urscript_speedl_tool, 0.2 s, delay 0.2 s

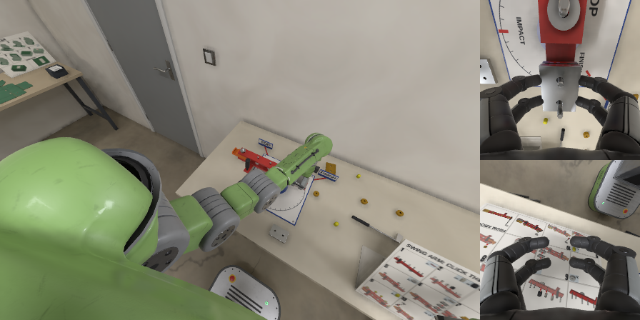R 588 676 -84, -1 100 0, -98 -1 21, 28, tips 18 -22 130, 18 22 130, -18 22 130, -18 -22 130. L 285 731 440, 0 100 2, 52 -2 85, 50, tips 19 32 136, 18 -33 135, -18 -33 135, -18 32 135. Base. Camera 870, 0 79 61, 100 0 0

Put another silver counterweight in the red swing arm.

speedl(in_tool([0.000, 0.000, 0.000, 0.00, 0.00, 0.00]), a=5) # right
rq_move(198) # right
set_thumb([0.000, 0.000, 0.000]) # right
set_index([0.000, 0.000, 0.000]) # right
set_middle([0.000, 0.000, 0.000]) # right
set_ring([0.000, 0.000, 0.000]) # right
speedl(in_tool([-0.001, 0.000, 0.018, 0.00, 0.00, 0.00]), a=5) # left
rq_move(184) # left
set_thumb([0.000, 0.000, 0.000]) # left
set_index([0.000, 0.000, 0.000]) # left
set_middle([0.000, 0.000, 0.000]) # left
set_ring([0.000, 0.000, 0.000]) # left
set_base([0.000, 0.000, 0.00])
